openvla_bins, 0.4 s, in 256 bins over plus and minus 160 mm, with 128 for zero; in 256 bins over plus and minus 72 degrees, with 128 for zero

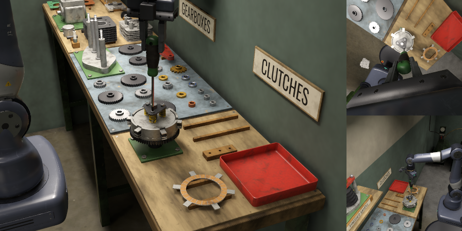R -49 -167 1087, -1 87 50, 96 15 -22, 31. Base. Camera 715, 0 -86 -51

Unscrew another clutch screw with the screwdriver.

125 127 129 128 49 82 49 128 128 128
